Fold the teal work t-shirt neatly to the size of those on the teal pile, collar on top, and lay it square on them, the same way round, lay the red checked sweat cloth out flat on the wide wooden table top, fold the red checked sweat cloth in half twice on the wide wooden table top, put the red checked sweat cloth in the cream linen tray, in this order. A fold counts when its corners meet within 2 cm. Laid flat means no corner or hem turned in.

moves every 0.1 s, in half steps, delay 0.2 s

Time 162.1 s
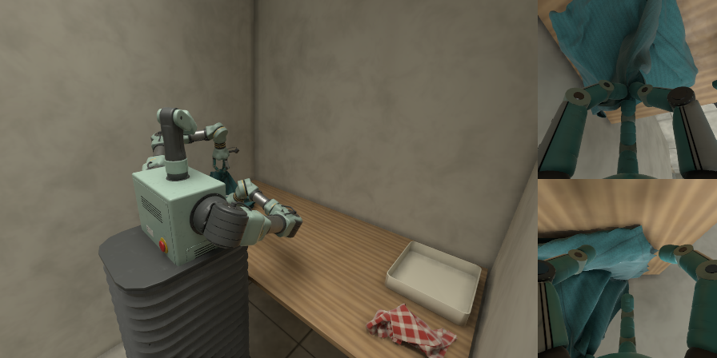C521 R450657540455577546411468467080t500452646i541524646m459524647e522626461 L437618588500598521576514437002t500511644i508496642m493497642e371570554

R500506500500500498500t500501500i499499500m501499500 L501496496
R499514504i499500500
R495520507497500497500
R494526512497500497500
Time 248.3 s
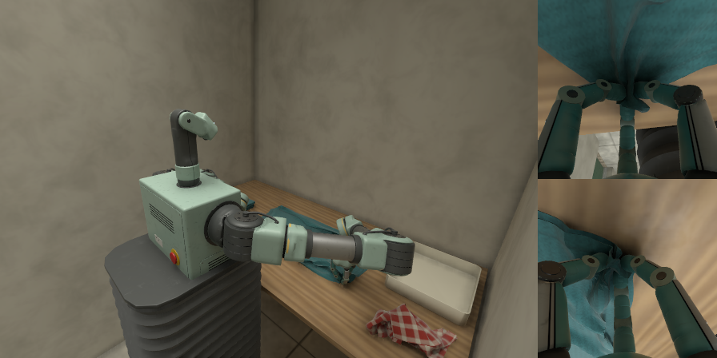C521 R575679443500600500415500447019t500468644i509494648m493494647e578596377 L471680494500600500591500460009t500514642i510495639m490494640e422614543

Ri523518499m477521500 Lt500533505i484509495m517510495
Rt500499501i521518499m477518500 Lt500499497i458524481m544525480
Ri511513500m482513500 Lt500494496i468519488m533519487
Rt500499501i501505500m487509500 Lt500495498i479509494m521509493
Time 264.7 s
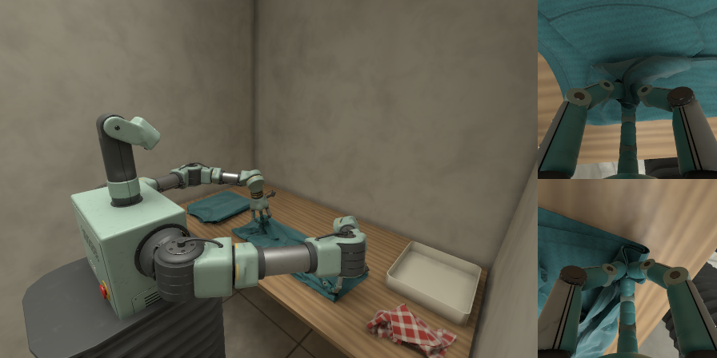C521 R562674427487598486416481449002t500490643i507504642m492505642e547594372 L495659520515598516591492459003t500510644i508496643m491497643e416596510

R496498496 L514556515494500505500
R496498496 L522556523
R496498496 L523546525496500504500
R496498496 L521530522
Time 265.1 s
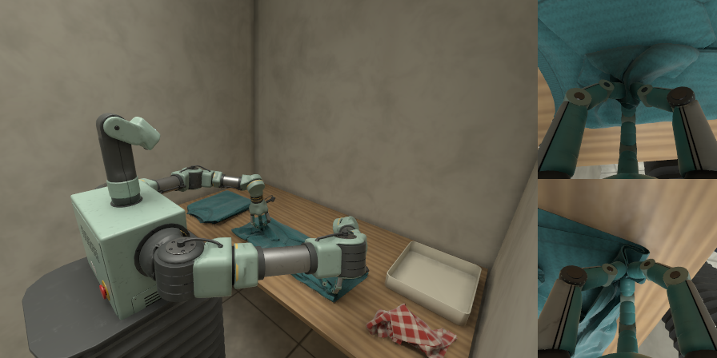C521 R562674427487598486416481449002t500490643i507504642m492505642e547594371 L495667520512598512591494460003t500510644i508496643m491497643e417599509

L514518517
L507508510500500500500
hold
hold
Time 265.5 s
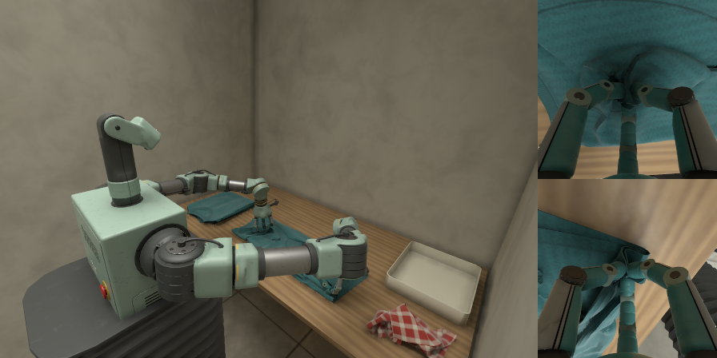C521 R562674426487598486416481449003t500490643i507504642m492505642e547594371 L499672524511599511591495460003t500510644i508496643m491497643e423603505

hold
L494488497
L490476493
L485458487
L481446480499500501500
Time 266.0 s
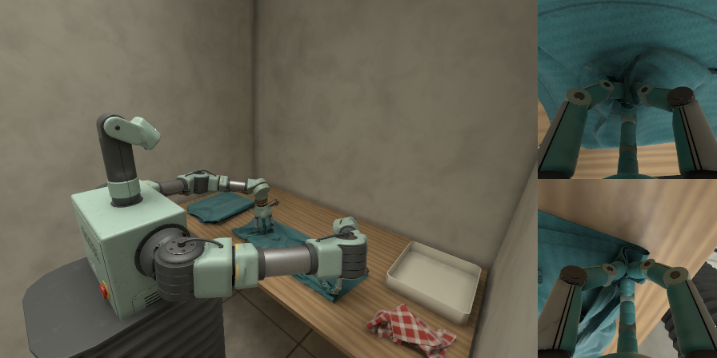C521 R562674426487598486416481449003t500490643i507504642m492505642e547594371 L499672524511599511591495460003t500510644i508496643m491497643e424603505

L475432477
L471424469
L466420466499500501500
L462422459
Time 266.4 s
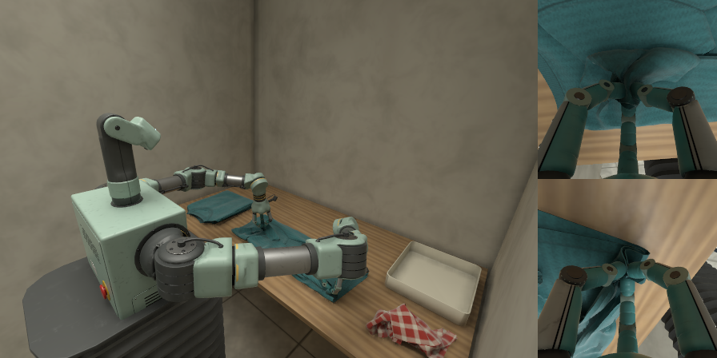C521 R562674426487598486416481449002t500490643i507504642m492505642e547594371 L496663521510599510591495460003t500510644i508496643m491497643e421598507

L456428456497500503500
L453432450
L448440447
L444446443e460478513
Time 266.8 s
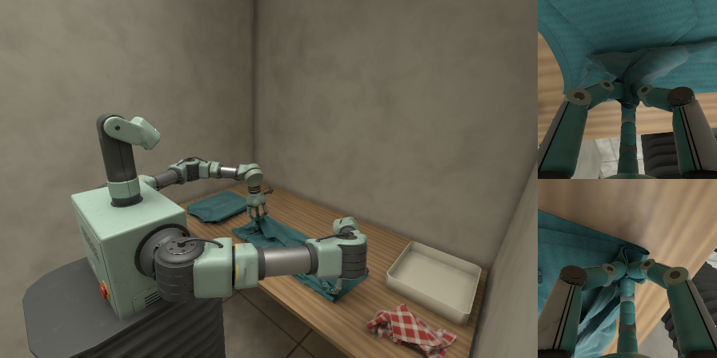C521 R562674426487598486416481449002t500490643i507504642m492505642e547594371 L490651515510599510591495460003t500510644i508496643m491497643e414590511

L441458440497500503500
L440466439
L435478437497500503500
L437486436
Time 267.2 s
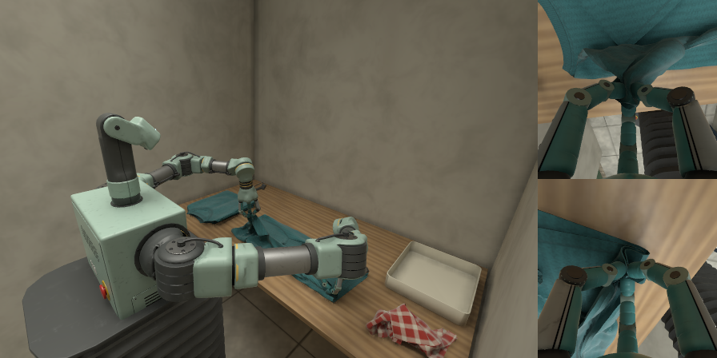C521 R562674426487598486416481449002t500490643i507504642m492505642e547594371 L481643506509599509591496460003t500510644i508496643m491497643e407585513

L438496440497500503500
L445500447
L455504458
L467502468
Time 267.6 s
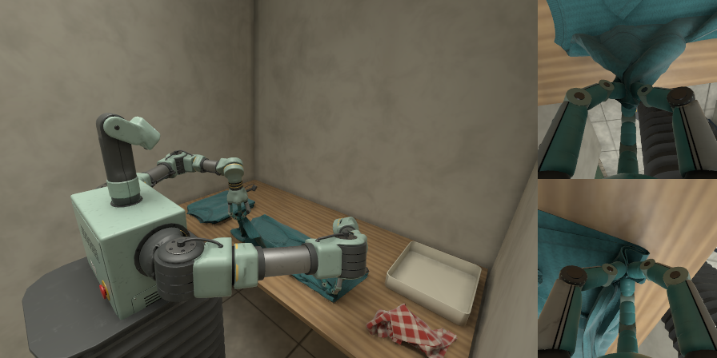C521 R562674426487598486416481449002t500490643i507504642m492505642e547594371 L471641496508599508591496460003t500510644i508496643m491497643e400584515

L485502487
L503500503
L519502520
L530502532
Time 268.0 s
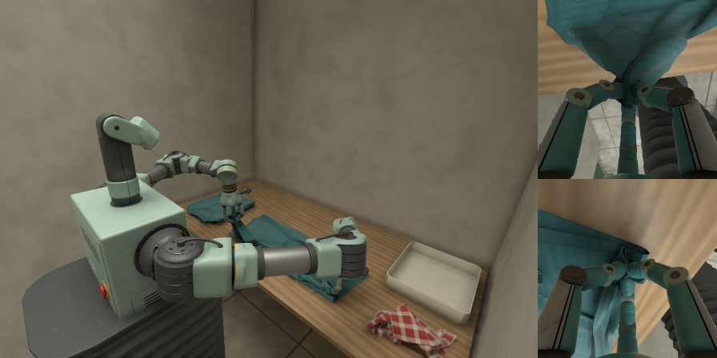C521 R562674426487598486416481449003t500490643i507504642m492505642e547594371 L466641491507599508592496460003t500510644i508496643m491497643e397585516

L540504542
L545506551501500499500
L549510555
L551516557503500497500
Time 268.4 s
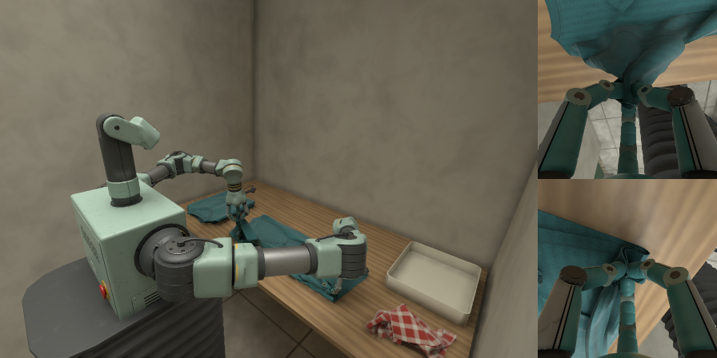C521 R562674426487598486416481449002t500490643i507504642m492505642e547594371 L471642497507600507592497460003t500510644i508496643m491497643e400585515

L549522555
L549528552503500497500
L548532551
L547536550503500497500
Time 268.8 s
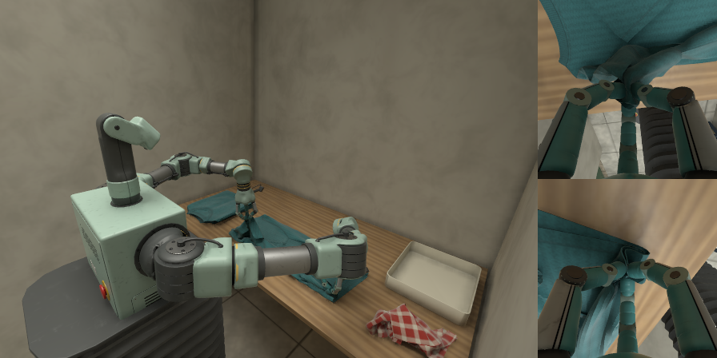C521 R562674426487598486416481449002t500490643i507504642m492505642e547594371 L480646506508599508592496460003t500510644i508496643m491497643e405586514

L544542547
L541546544503500497500
L537552539
L533556538503500497500
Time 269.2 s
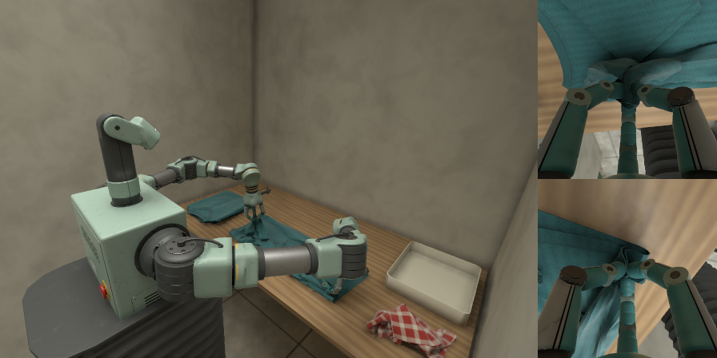C521 R562674426487598486416481449002t500490643i507504642m492505642e547594371 L489652514508599509591496460003t500510644i508496643m491497643e412589512

L531558536
L530560532503500497500
L526556528
L522550523
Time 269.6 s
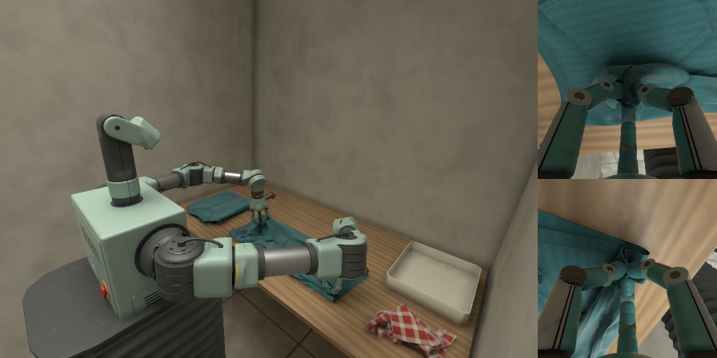C521 R562674426487598486416481449002t500490643i507504642m492505642e547594371 L495662521509599510591495460003t500510644i508496643m491497643e418595509

L515538519
L510526513
L505514506
L500506500501500499500
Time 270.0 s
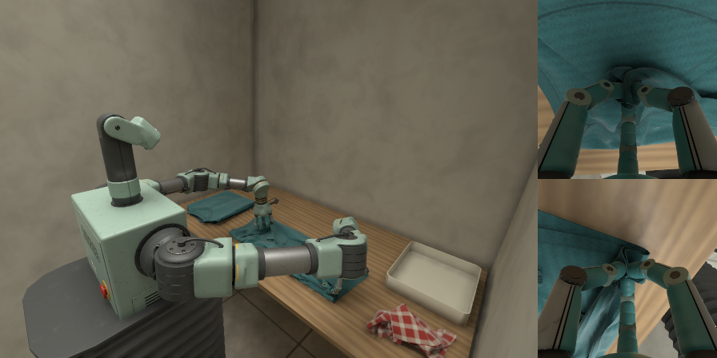C521 R562674426487598486416481449002t500490643i507504642m492505642e547594371 L499671525510599510591495460003t500510644i508496643m491497643e424601505

hold
hold
L497496500
hold
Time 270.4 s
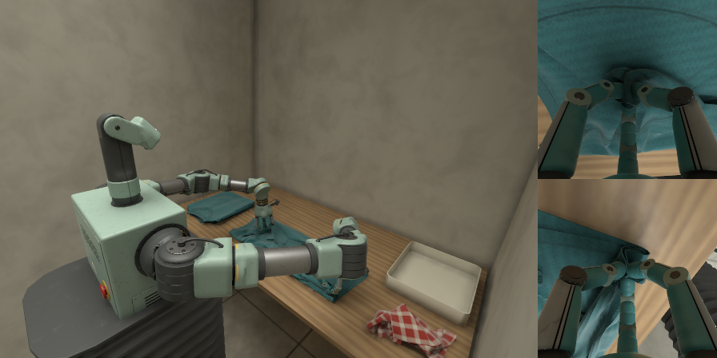C521 R562674426487598486416481449002t500490643i507504642m492505642e547594371 L500672526510599511591495460003t500510644i508496643m491497643e425602504

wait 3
R497496500t500517490i478488484m522487484 L497498500
R499496501t500513493i483491488m517490488 Lt500486492i481511487m519509487
Rt500511494i485492490m515491490 L499498501t500499499i497502498m504500498
R500496503t500506497i491495494m510494494 Lt500508503i508495503m493494503
Rt500497501i502502501m499501501 L500498500t500510503i510494504m491493504
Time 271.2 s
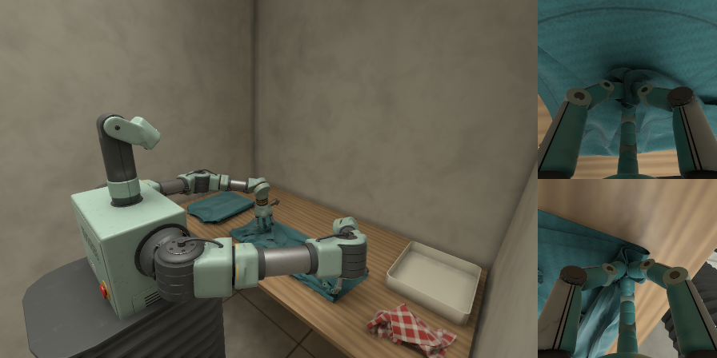C521 R562674426487598486416481449003t500489643i507504643m492505643e547594371 L500672526510599511591495460003t500511644i508496643m491497643e425602504

R501496501t500488503i512508503m489507503 Lt500514502i514491503m486490503
Rt500490503i510507504m490506504 Lt500506501i507496502m493496502
R500496500t500486502i514509503m485508503 L497498500t500507500i507496500m493496500
R500496503t500495500i506503501m494503501 L499498501t500503500i503498500m497498500
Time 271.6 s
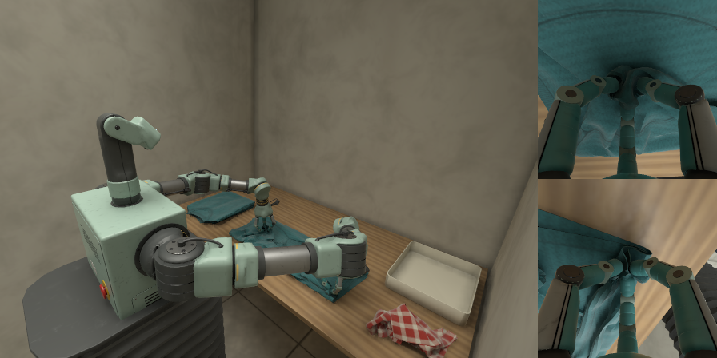C521 R562674427487598486416481449017t500482646i514508645m487508645e547594371 L500672526510599511591495460029t500523647i519489647m481489647e426602504

R503496506t500493500i507504500m493504500 L503498506501500499500t500505500i505497500m495497500
R507494510501502499500t500497500i503502500m497502500 L508496509m497498500
R512490516504502496500t500494500i506503500m495503500 L514490517503500497500t500505500i504498500m496498500
R518482522507500493500t500497500i503502500 L518484522503500494500
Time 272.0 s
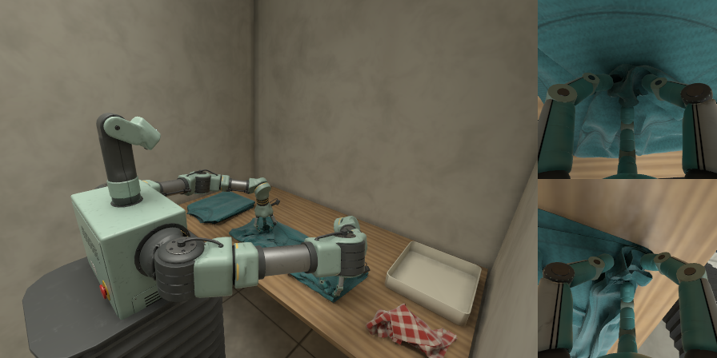C521 R563674428487598486416481449038t500472647i523513647m477513647e547594372 L501673527510599511591495460041t500528647i524486647m475486647e426602504

R521474522509500492500t500495500i505503500m495503500 L518474525t500504500i504498500m496498500
R519468520509500492500 L513468523504500496500t500503500m497498500
R515460519509500492500t500496500i504502500m496502500 L511462520504500496500t500504500i504498500m496498500
R512454516509500492500t500497500i503502500m497502500 L505456517506500495500m497498500
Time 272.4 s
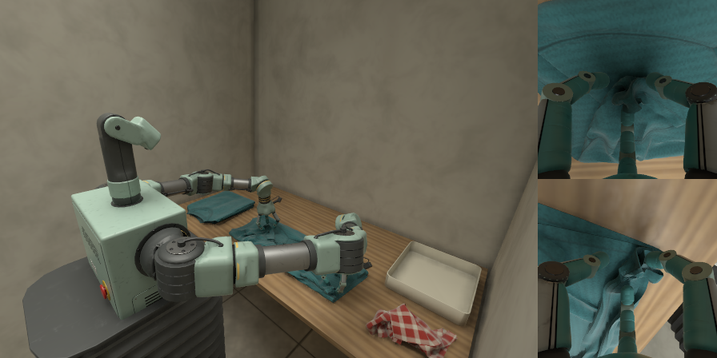C521 R567671431490599490415486449050t500467647i528516647m472516647e546593374 L504670531512598512591493460050t500533647i528484647m472484647e429602502

R510446513509500492500t500496500i504502500m496502500 L500448514t500504500i504498500m496498500
R505438509509500492500m497502500 L494442511504500496500t500503500e491480505
R503430506507500490500t500496500i503502500m497502500 L488436508504500496500t500504500i504498500m497498500
R501426501507500490500t500497500i503502500m497502500 L486432505504500496500t500503500m497498500
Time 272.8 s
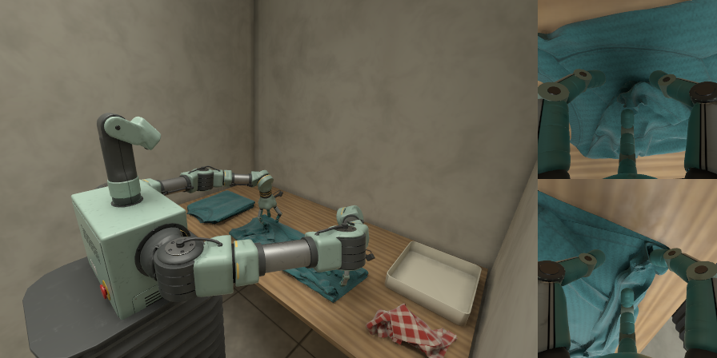C521 R569664434494600495415492448059t500462647i533519647m467519647e547590373 L506663534515598515591492460059t500538647i532481647m467481647e430598502

R499434499507500493500t500496500i504502500m497502500 L484436504504500496500t500504500i503498500m496498500
R497446497506500495500 L487450501
R496468498m498501500 L490470498
hold
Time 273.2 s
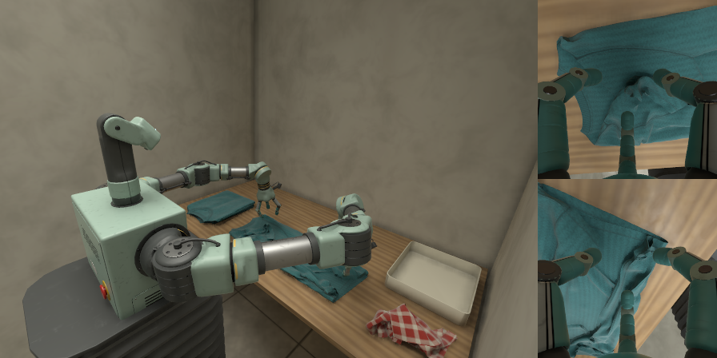C521 R570653435499600499415499448067t500458647i536521647m464521647e548583369 L504653535517597517591491459067t500542647i536480647m464479647e426593505

L496494498
hold
hold
hold
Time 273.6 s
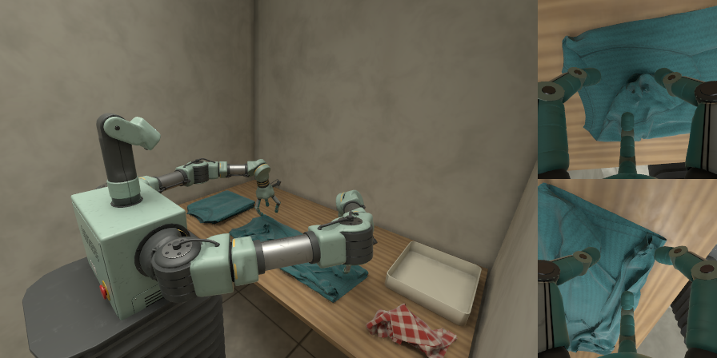C521 R570650435500600500415500448070t500457647i537521647m463521647e548581368 L504650535517597518591491459069t500543647i536479647m463479647e425591506

hold
L495500491503500497500
L492504483504500496500
L487510471507500493500
L484512463510500490500
L483518461512500489500
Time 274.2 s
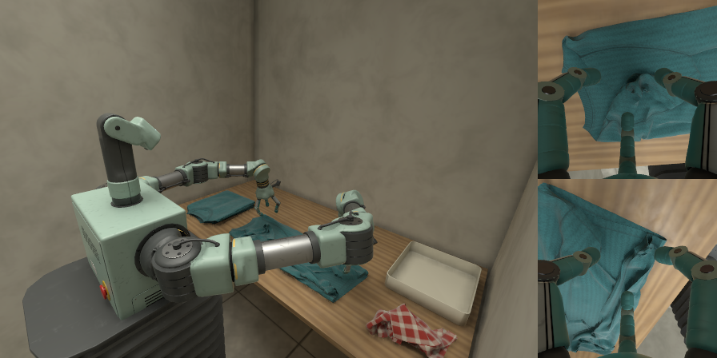C521 R570650435500600500415500448070t500457647i537521647m463521647e548581368 L503651534518597519591491459069t500543647i537479647m463479647e423591507

L486522464512500486500
L489528474510500488500
L495532483512500486500m501500500
L499538496512500489500
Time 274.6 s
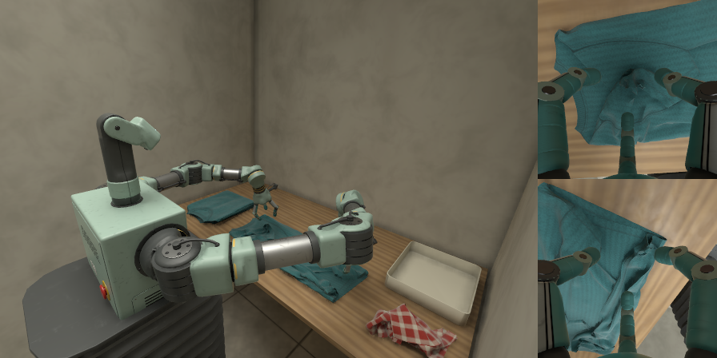C521 R570650435500600500415500448070t500457647i537521647m463521647e548581368 L501654529524594525590488459069t500543647i537479647m463479647e416594510

L501540501512500489500
L503536506510500490500
L504528507509500492500
L508518512
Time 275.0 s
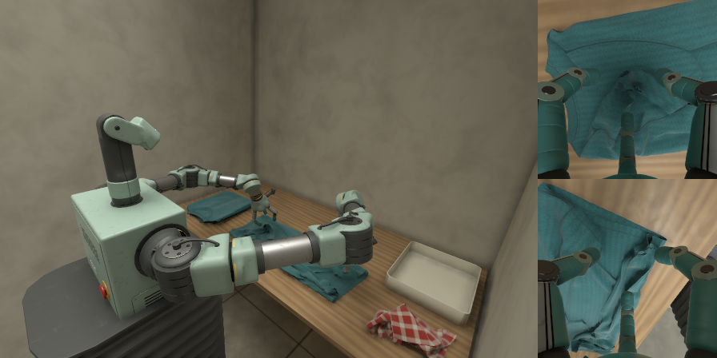C521 R570650435500600500415500448070t500457647i537521647m463521647e548581368 L501660527530590531589484458069t500543647i537479647m463479647e413600511

L514510517
L522508523
L530508529
L534508534
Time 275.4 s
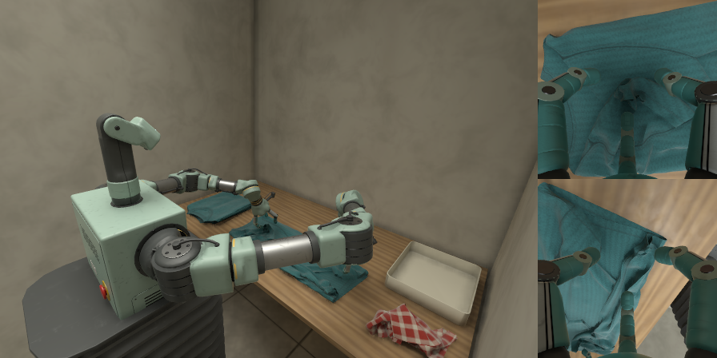C521 R570650435500600500415500448070t500457647i537521647m463521647e548581368 L503664530534588534589483457069t500543647i537479647m463479647e413603510

L536508535
L536508535
L536508535
R494496500500498500500 L537506537
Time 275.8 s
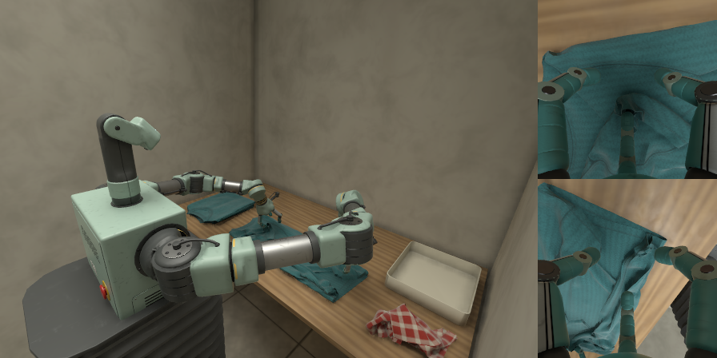C521 R570650435500600500415500448070t500457647i537521647m463521647e548581368 L509666535533588534589483457069t500543647i537479647m463479647e419604507

R493498501500494500500t500499500 L536506535
R489498505500490500500 L532506531
R487500507500488500500 L522504523
R489498505500490500500 L512502513
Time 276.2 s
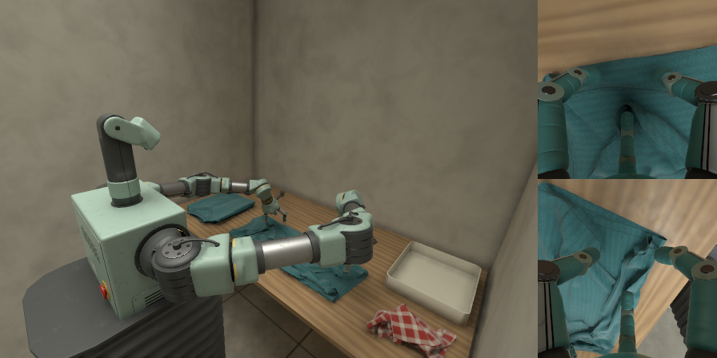C521 R570650435500600500415500447070t500457647i537521647m463521647e548581368 L516668541533588534589483457069t500543647i537479647m463479647e428605502

L503498506
hold
hold
hold
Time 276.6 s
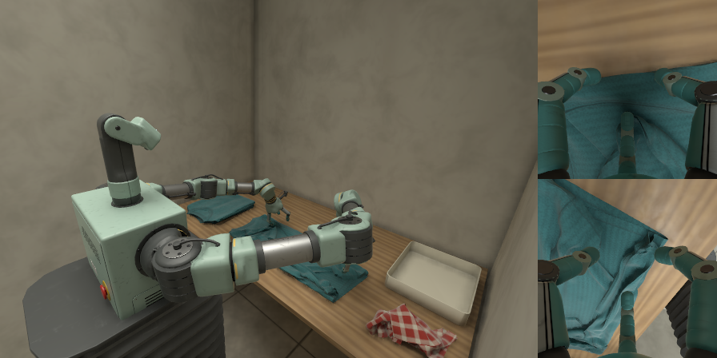C521 R569651436500600500418500442070t500457647i537521647m463521647e548581369 L519669544533588534589483457069t500543647i537479647m463479647e434606498

hold
hold
L494496497
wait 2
L494496497
hold
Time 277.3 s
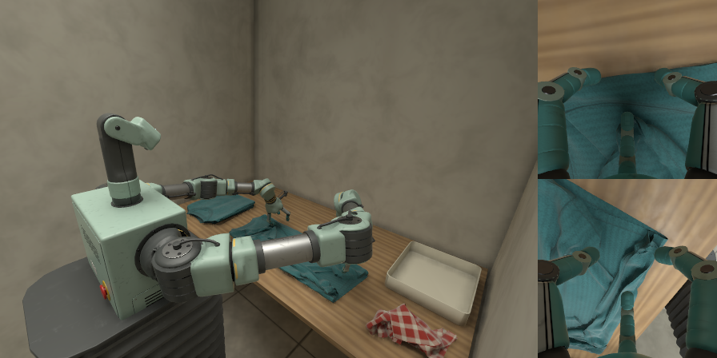C521 R569651436500600500418500442070t500457647i537521647m463521647e548581369 L519669544534588534589483457069t500543647i537479647m463479647e434606498

hold
R491500503500492500500i501501500m499501500 L492490494500498500500
R486500508500486500500t500499500 L488480490497496500500i501499500m499500500
R477502513500478500500 L482468484497494500500
R474502516500474500500t500499500i501501500m499501500 L478458480496492501500t500501500m499499500
R471504519500470500500 L473450474494488503500
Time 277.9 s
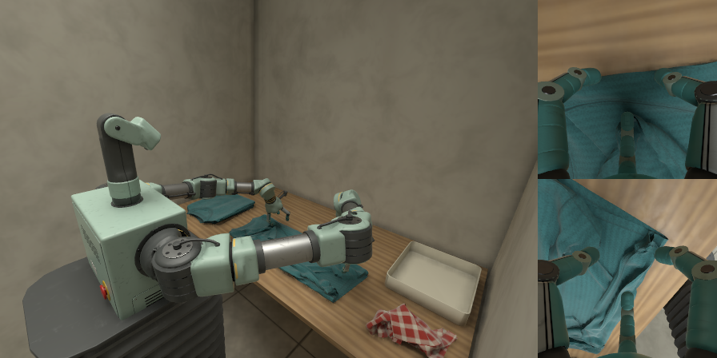C521 R568651437500600500420500440071t500456647i538522647m462522647e547581369 L519668544533588534589483458069t500543647i537479647m463479647e433605499

R471504519500468500500t500499500m499500500 L468444466491486503500t500501500i501499500m499499500
R470504520500468500500m499500500 L463440458491482503500
R471504519500468500500t500499500i501500500 L458436449490482501500t500501500
R470504520500466500500 L451440439489480502500i501500500e465470522
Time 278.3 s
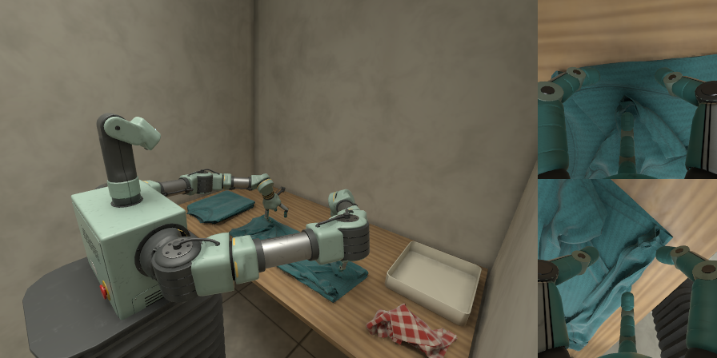C521 R564652440500600500431500427073t500455647i538522647m462522647e547581372 L515661540530589533592482464071t500544647i537478647m462478647e428601503

R470504520500466500500t500499500i501501500m499501500 L447446432487478504500t500501500m499500500
R470504520501466499500 L444456423487478504500
R470504520501468499500t500499500i501501500m499501500 L445466418487478504500t500501500i501499500m499499500
R471504519500468500500 L446476411487478504500m499499500
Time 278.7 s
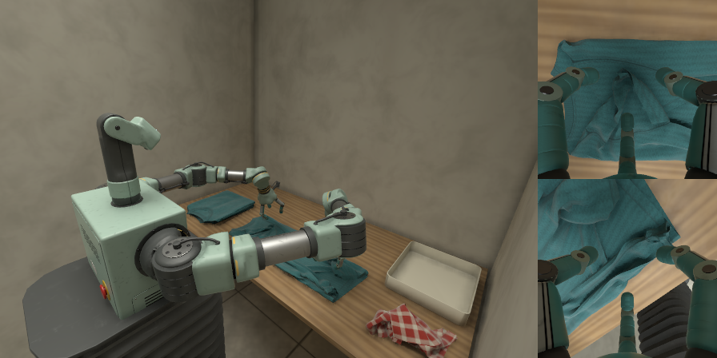C521 R560653443500600500447500416074t500455646i539522647m461522647e546581375 L507651531526591531595482476072t500544647i538478647m462478647e421594507

R470504520500466500500t500499500m499500500 L446484405487476504500t500501500i501499500m499499500
R471504519500466500500i501500500 L449492399487476504500
R471504519500466500500t500499500 L452498397487476504500t500501500i501500500m499499500
R471504519500468500500m499501500 L455504394487478504500
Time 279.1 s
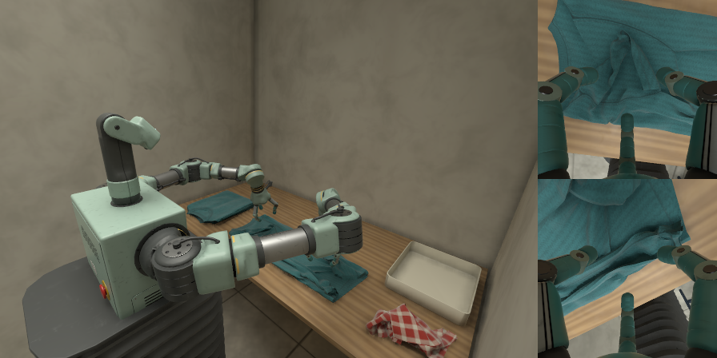C521 R555654447500600500464500407076t500454646i540523647m460523647e545581378 L498646517520594528598482489074t500545647i539477647m461477647e416591510

R471504519500468500500i501501500 L459510393487478504500t500501500i502499500m499500500
R470506520500468500500 L467514391487478504500i501499500m499500500
R470506520500466500500t500499500m499501500 L472516392487478504500t500501500i501499500
R470506520500466500500 L481516392489478505500
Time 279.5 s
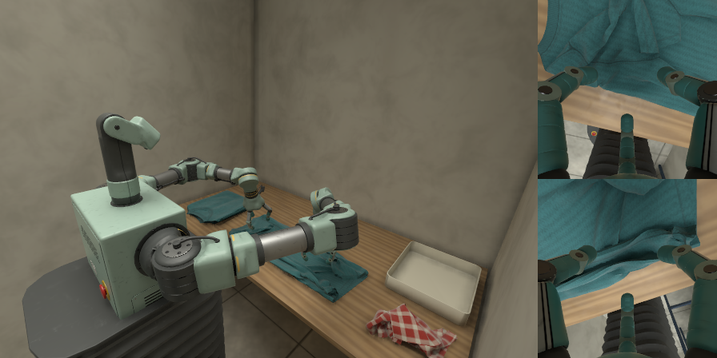C521 R551655451500600500482500402077t500453646i540523647m460523647e544582381 L490647500515596524599484504076t500546647i540477647m460477647e415591510

R471504519500466500500i501500500 L486518392489478505500t500501500i501500500m499499500
R471504519500466500500m499500500 L496516394487478504500t500501500
R471504519500468500500t500499500 L503516395487478504500t500501500m498499500e556540466
R471504519500468500500 L512516396487478504500t500501500i501499500
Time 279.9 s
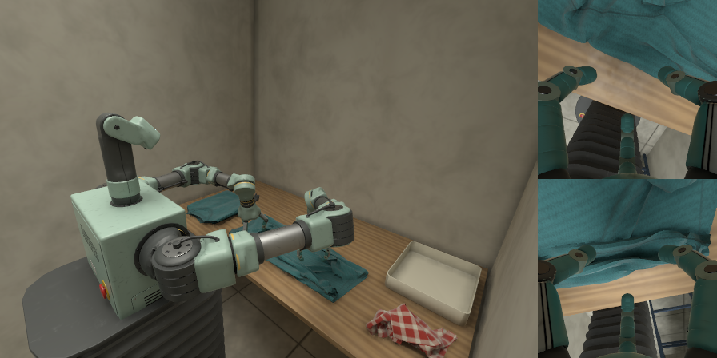C521 R546657454500600500502500400079t500452646i541524647m459524647e543582385 L486650482510598519598487518077t500547647i540476647m460477647e421594508

R470504520500468500500t500499500i501501500 L517518399487478504500t500501500
R471502519501466501500 L524518400487478504500i501499500e567526451
R470502520503466500500t500499500i501501500m499501500 L528518402489478502500t500501500i501499500e564528448
R471504519501468499500 L533518403489478502500e564522445
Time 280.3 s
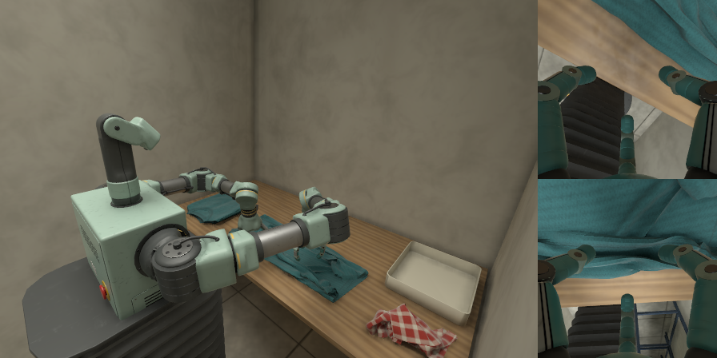C521 R542658458500600499521499402080t500452646i541524647m459524647e541582389 L487654464505599513595491531080t500548647i541476647m458476647e431600501

R473504518501470499500 L534516408489478502500t500501500i501500500m499499500e558522445
R475504515500474500500 L534514416489480502500i501500500e554518446
R478502515500476500500t500499500i501501500m499501500 L532512426490484501500t500501500e545518452
R481502512500480500500 L526512437493486501500
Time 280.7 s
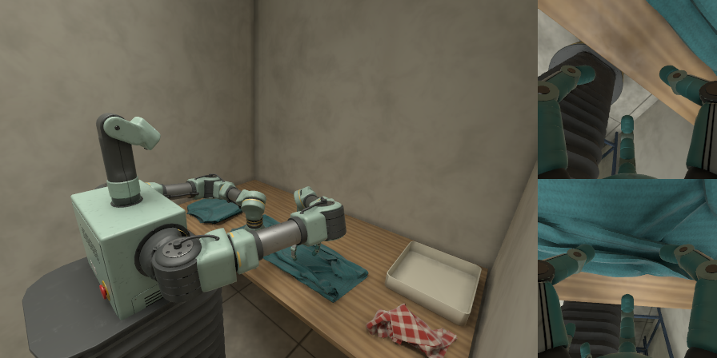C521 R537659461500600500539500408082t500451646i542525647m458525647e539583393 L492657448502600507590495544081t500549647i542475647m458476647e441603492

R483500511500484500500 L523508448493488501500t500501500i501499500m499500500
R486498508500488500500i501500500m499500500 L517504459494490500500
R489498505500490500500 L512502469494492500500
L506502480
